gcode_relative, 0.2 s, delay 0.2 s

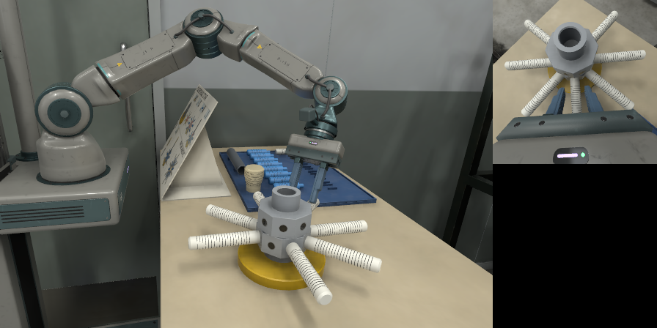R 553 -276 110, -36 -36 -86, -71 71 0, 38. Base. Camera 275 -850 391, 25 91 -33, 97 -25 4

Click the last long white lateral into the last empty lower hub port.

G91 G1 X0.0 Y-0.1 Z10.4
